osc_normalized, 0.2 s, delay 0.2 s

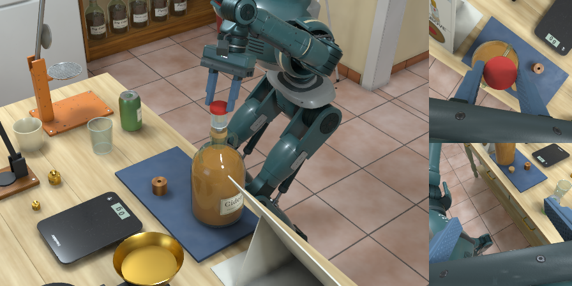R 255 -86 462, 28 77 -57, 96 -24 14, 110. L 506 520 340, 31 22 -92, 54 -84 -1, 43. Base. Camera 1032 1488 1054, -38 -71 -60, -89 46 1

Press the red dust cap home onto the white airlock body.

[0.000, 0.000, 0.000, 0.000, 0.000, 0.000, -1.00, -0.012, -0.008, 0.017, -0.004, 0.003, -0.001, 0.01, 0.000, 0.000, 0.000]
